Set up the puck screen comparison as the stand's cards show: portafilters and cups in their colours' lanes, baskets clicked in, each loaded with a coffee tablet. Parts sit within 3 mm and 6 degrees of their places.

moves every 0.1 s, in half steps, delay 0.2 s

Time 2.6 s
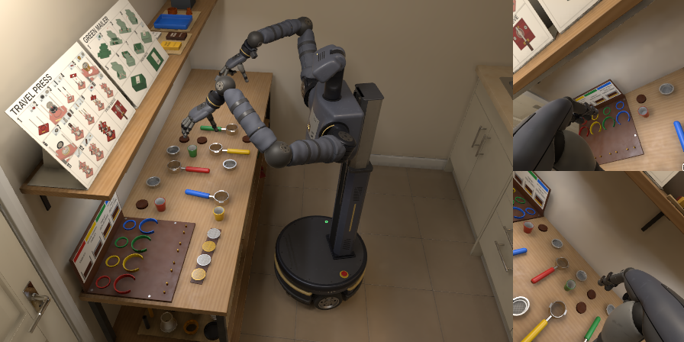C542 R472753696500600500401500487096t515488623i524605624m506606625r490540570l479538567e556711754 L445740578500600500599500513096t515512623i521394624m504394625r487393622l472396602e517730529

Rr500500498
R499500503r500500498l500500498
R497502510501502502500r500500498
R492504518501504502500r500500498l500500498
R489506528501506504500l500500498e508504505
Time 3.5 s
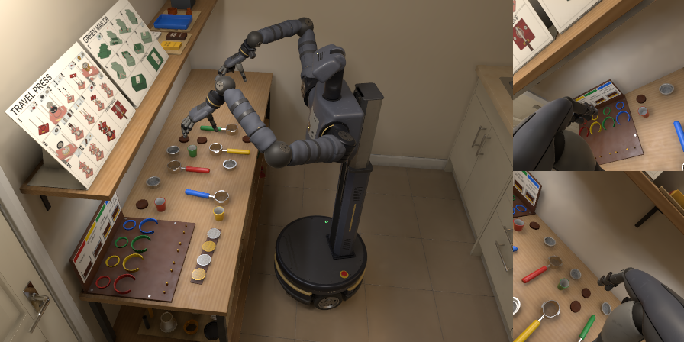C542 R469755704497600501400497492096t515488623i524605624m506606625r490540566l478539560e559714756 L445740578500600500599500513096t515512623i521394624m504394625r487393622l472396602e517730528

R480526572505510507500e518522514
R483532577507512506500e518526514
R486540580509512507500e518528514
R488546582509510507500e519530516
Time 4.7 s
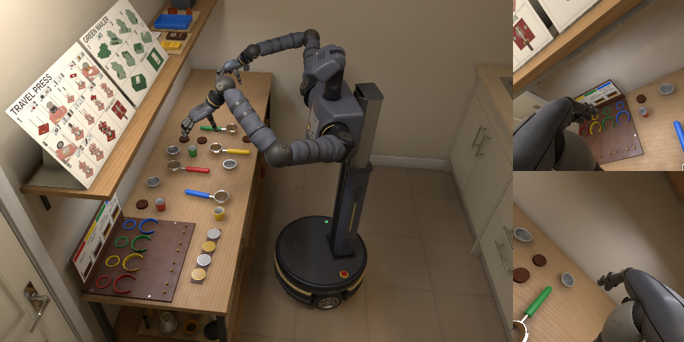C542 R462786752488597521401486507096t515488623i524605624m506606625r490540566l478539560e568735766 L445740578500600500599500513096t515512623i521394624m504394625r487393622l472396602e517730528

R506584528514492497500e499538509
R507582519513490495500e492538507
R507578512513488495500e490538506
R507574506513486495500e491534505
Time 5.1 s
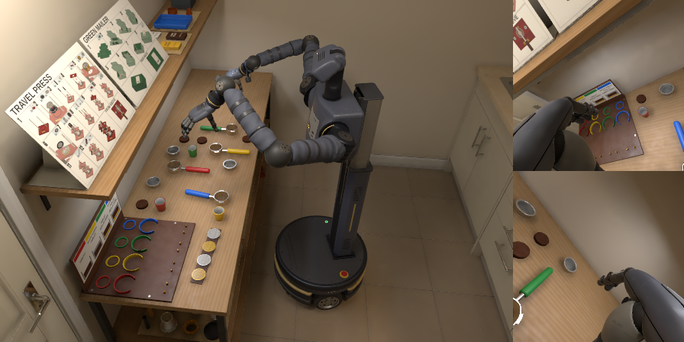C542 R463804760489595530401488500096t515488623i524605624m506606625r490540566l478539560e568743768 L445740578500600500599500513096t515512623i521394624m504394625r487393622l472396602e517730528

R506570500513484495500e493530505
R507564495511484496500e488530502
R508558493510484494500e493524503
R507552491509484495500e490518502
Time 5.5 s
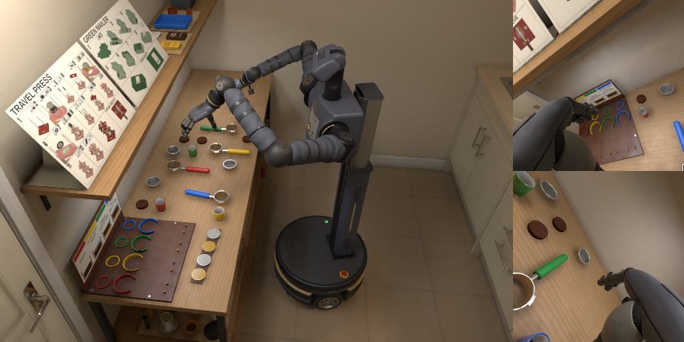C542 R464820761489592537401493488096t515488623i524605624m506606625r490540566l478539560e566750768 L445740578500600500599500513096t515512623i521394624m504394625r487393622l472396602e517730528

R505546490509486496500e490514502
R505538490507488497500e487514501
R505532490506490498500e492512501
R504524494506492498500e494508500
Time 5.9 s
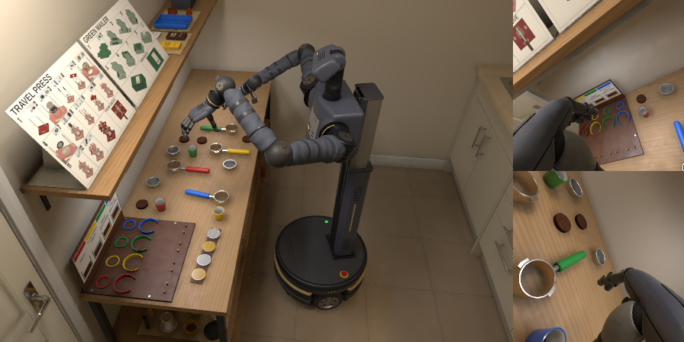C542 R466831759487590542403497477096t515488623i524605624m506606625r490540566l478539560e563754769 L445740578500600500599500513096t515512623i521394624m504394625r487393622l472396602e517730529

R504518494504492499500e494508500
R503512497
R501504497502498499500
hold
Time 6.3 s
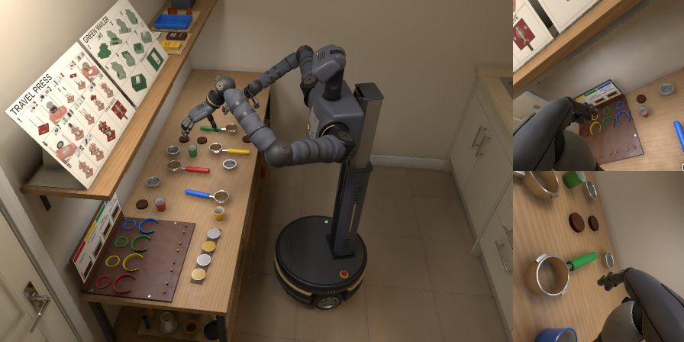C542 R466836758486588545404499471096t515488623i524605624m506606625r490540566l478539560e562755769 L445740578500600500599500513096t515512623i521394624m504394625r487393622l472396602e517730529

hold
hold
B500500496
B500500484
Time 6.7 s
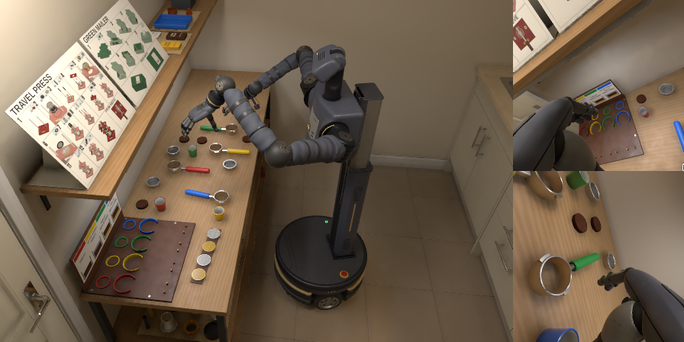C542 R466836757486588545405500470096t515488623i524605624m506606625r490540566l478539560e562756769 L445740578500600500599500513096t515512623i521394624m504394625r487393622l472396602e517730528

B500500473
R501502504 B500500473
B500500486
hold
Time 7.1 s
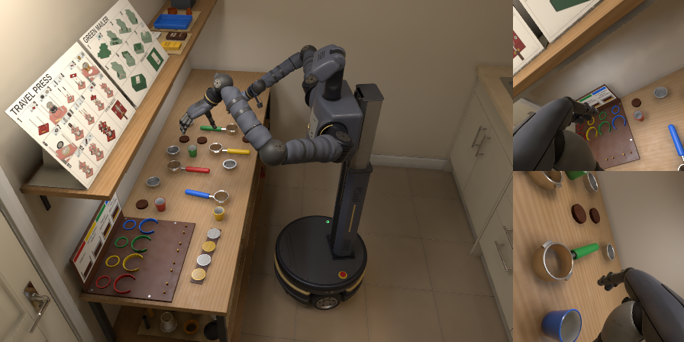C542 R475837766489588546403500477096t515488623i524605624m506606625r490540566l478539560e571756770 L441740588500600500600500506096t515512623i521394624m504394625r487393622l472396602e511730533

R498496494500500500500
hold
hold
hold
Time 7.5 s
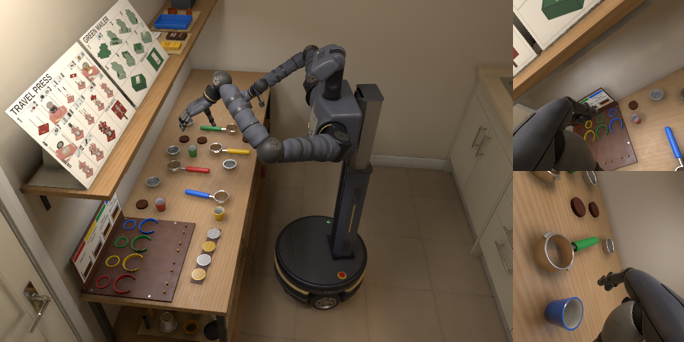C542 R475836765489588546403500477096t515488623i524605624m506606625r490540566l478539560e571756770 L441740587500600500600500506096t515512623i521394624m504394625r487393622l472396602e510730534

hold
hold
hold
hold
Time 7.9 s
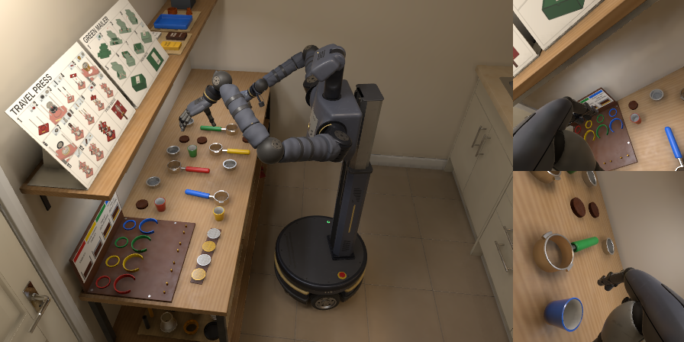C542 R475836765489588546403500477096t515488623i524605624m506606625r490540566l478539560e571756770 L441740588500600500600500506096t515512623i521394624m504394625r487393622l472396602e510730534

R500506500t500504501i500493501m500496500 L515500488
R500510500t500512501i500485501m500488500 L526500477
R502506499t500511501i500486501m500488500 L520500479
Rt500513500i500489500m500488500
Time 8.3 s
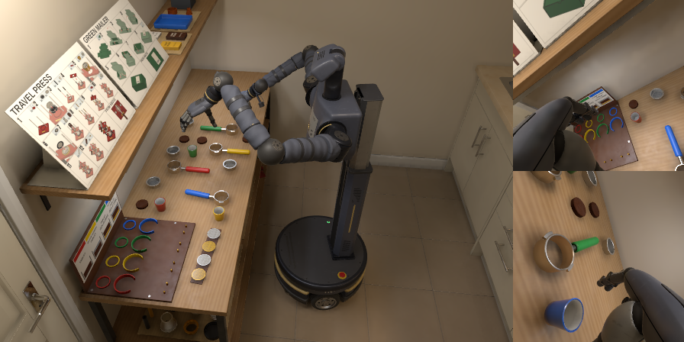C542 R475838765489588546403500477086t515496624i524594626m506599625r490540566l478539560e571756770 L444740585500600500600500506096t515512623i521394624m504394625r487393622l472396602e512731531

Rt500511500i500496500m500489500 L501500497
Rt500506500i500496500m500495500
Rt500504500m500495500
Rt500506500i500497500m500499500
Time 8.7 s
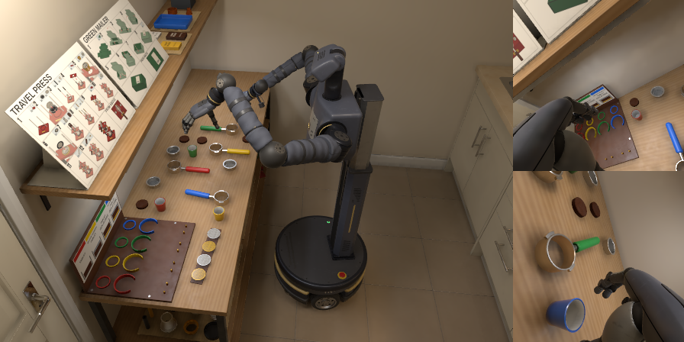C542 R475838765489588546403500477066t515507624i524587626m506588625r490540566l478539560e571756770 L445740584500600500600500506096t515512623i521394624m504394625r487393622l472396602e512731530

Rt500501500i500499500m501498500
Rt500508500i500496500m500496500r500500499l500500499
Rt500498500i500500499m500499500r500501500l501500500 L500498500
Ri500501500
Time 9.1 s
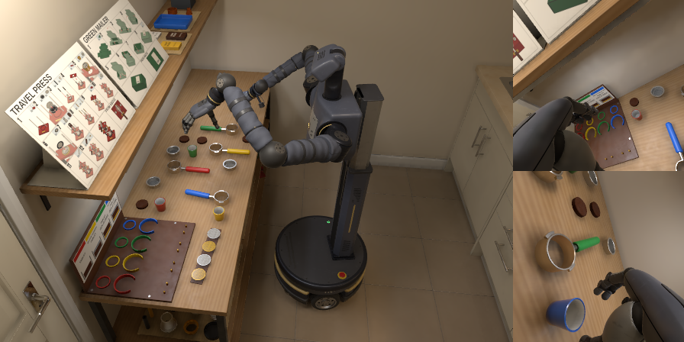C542 R475838765489588546403500477057t515512624i524584626m506584625r490540566l478539559e571756770 L445740584500600500600500506096t515512623i521394624m504394625r487393622l472396602e512731530

R500500500i500502500r500500501
hold
R500510500 L508500493
R498526501 L519500482
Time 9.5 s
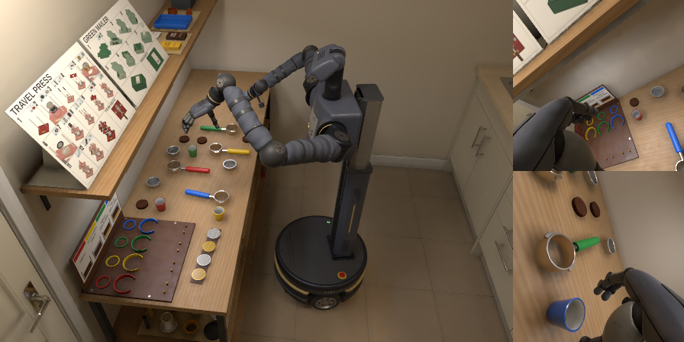C542 R475838765489588546403500477062t515509624i524585625m506585625r490540566l479539560e571756770 L445740584500600500600500506096t515512623i521394624m504394625r487393622l472396602e512731530

R499540498 L536500465
R499548498 L554500445
R499544498 L566500432
R502530499 L573500427
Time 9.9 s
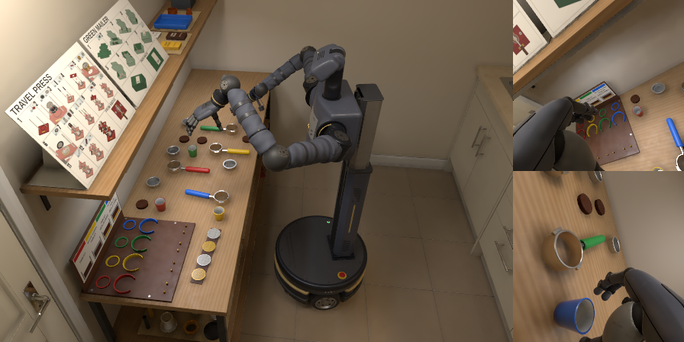C542 R474846766489588546403500477062t515508624i524585625m506585625r490540566l479539560e567758770 L452740577500600500600500506096t515512623i521394624m504394625r487393622l472396602e518733522

R502516499 L560500443
L530500473
hold
hold
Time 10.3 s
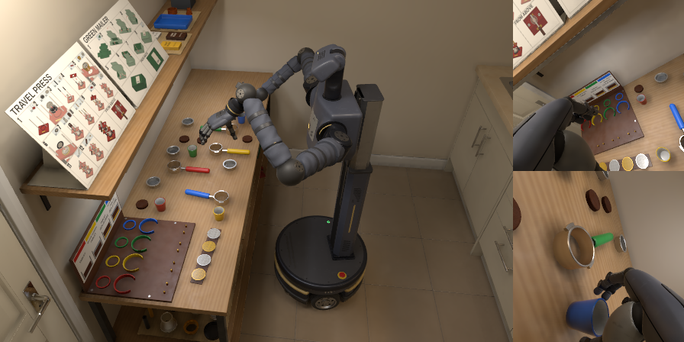C542 R475850765489588546403500477062t515508624i524585625m506585625r490540566l479539560e564759770 L464740565499600500600501506096t515512623i521394624m504394625r487393622l472396602e527737512

hold
hold
L501500497
hold
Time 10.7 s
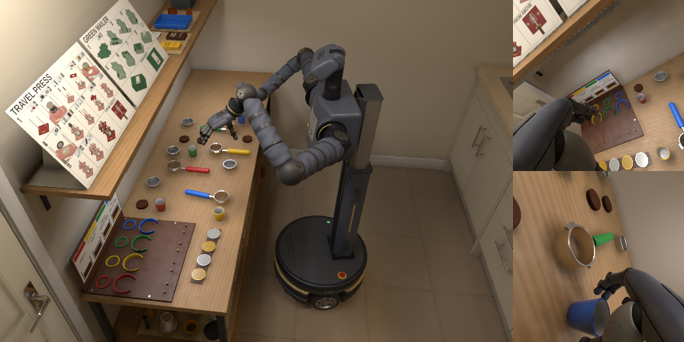C542 R475850765489588546403500477062t515508624i524585625m506585625r490540566l479539560e564759770 L464740566500600500600500506096t515512623i521394624m504394625r487393622l472396602e527736512

R500498500
hold
hold
hold
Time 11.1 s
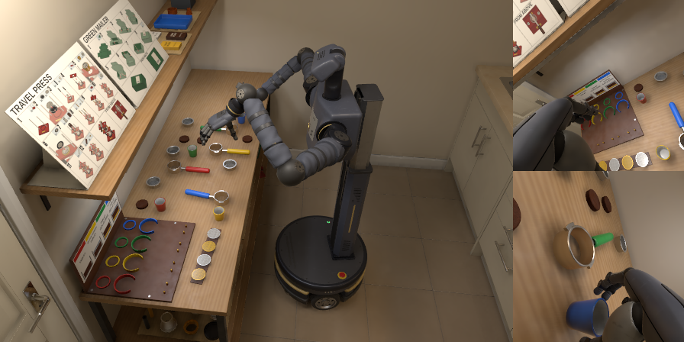C542 R475850765489588546403500477062t515508624i524585625m506585625r490540566l479539560e564759770 L464740566500600500600500506096t515512623i521394624m504394625r487393622l472396602e527736512

Rt500505500i500495500m500495500 L513500489
R500498500 L525500475e528502478
R500488500t500505500i500495500m500495500 L542498458
R502474499t500504500i500495500m500495500 L558498444
R502452499500494500500t500504500i500495500m500495500 L567500434
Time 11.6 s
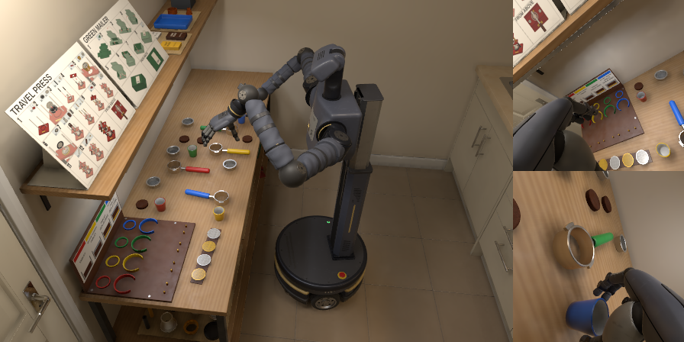C542 R475850765489588546403500477054t515512624i524581625m506581625r490540566l479539560e565759770 L467740562500600500600500506096t515512623i521394624m504394625r487393622l472396602e532737508

R503430501500488500500t500504500i500495500m500495500 L570500430
R508414503500482500500t500504500i500495500m500495500 L567498434
R514410508500478500500t500504500i500495500m500495500 L561498440
R521438516500482500500t500504500i500495500m500495500e549474494 L547500454
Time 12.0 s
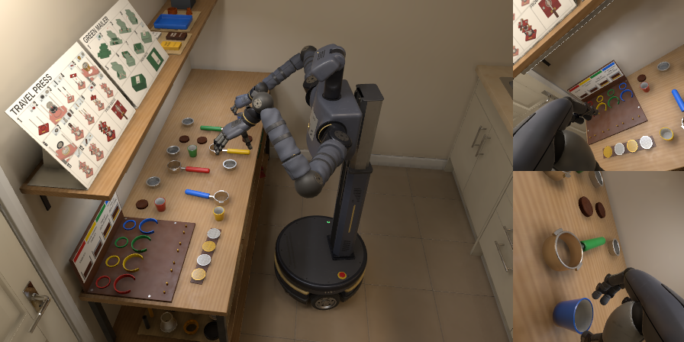C542 R475838765486588545404500471044t515516624i524575625m506575625r490540566l479539560e573754770 L481740548500600500600500506096t515512623i521394624m504394625r487393622l472396602e547742499

R524476519500488500500t500504500i500495500m500495500 L531500469
R516496513t500504500i500495500m500495500 L514500486
Rt499504500i500495500m500495500 L503500497
Rt499505500i500494500m500495500
